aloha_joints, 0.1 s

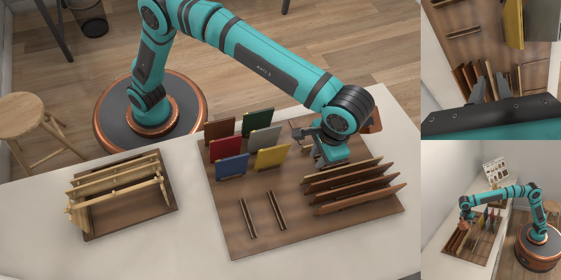R joints -21 18 75 0 87 -56, 787 276 161, 0 -1 -100, -98 22 0, 26. Base. Camera 998 -154 930, -45 23 -86, 47 88 -1
[-0.366, 0.308, 1.316, -0.009, 1.516, -0.985, 0.24, 0.000, 0.000, 0.000]

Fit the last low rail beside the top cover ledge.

[-0.419, 0.385, 1.255, -0.006, 1.496, -0.932, 0.24, 0.000, 0.000, 0.000]
